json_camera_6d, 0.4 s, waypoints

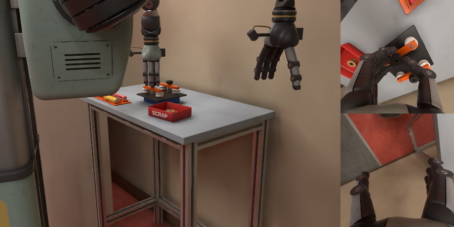R 292 -94 914, 1 96 28, -29 -26 92, 126, tips 0 -75 145, 23 74 147, 0 74 147, -23 74 147. L -71 -127 1365, 1 96 28, 4 -28 96, 22, tips 0 19 145, 23 -10 145, 0 -21 147, -23 -12 145. Base. Camera 353, -1 -96 -28
{"right": {"position": [0.292, -0.094, 0.914], "rotation": [-0.957, 0.089, -0.274, -0.288, -0.263, 0.921], "gripper": 0.126, "thumb": [0.000, -0.075, 0.145], "index": [0.023, 0.074, 0.147], "middle": [0.000, 0.074, 0.147], "ring": [-0.023, 0.074, 0.147]}, "left": {"position": [-0.071, -0.127, 1.365], "rotation": [-0.999, 0.002, 0.041, 0.039, -0.276, 0.960], "gripper": 0.022, "thumb": [0.000, 0.019, 0.145], "index": [0.023, -0.010, 0.145], "middle": [0.000, -0.021, 0.147], "ring": [-0.023, -0.012, 0.145]}, "base": [0.000, 0.000, 0.000]}

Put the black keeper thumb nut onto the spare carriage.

{"right": {"position": [0.292, -0.094, 0.913], "rotation": [-0.957, 0.090, -0.274, -0.288, -0.265, 0.920], "gripper": 0.126, "thumb": [0.000, -0.075, 0.145], "index": [0.023, 0.074, 0.147], "middle": [0.000, 0.074, 0.147], "ring": [-0.023, 0.074, 0.147]}, "left": {"position": [-0.070, -0.128, 1.364], "rotation": [-0.612, -0.211, 0.762, 0.791, -0.180, 0.585], "gripper": 0.006, "thumb": [0.000, 0.011, 0.142], "index": [0.023, -0.011, 0.145], "middle": [0.000, -0.010, 0.144], "ring": [-0.023, -0.013, 0.145]}, "base": [0.000, 0.000, 0.000]}
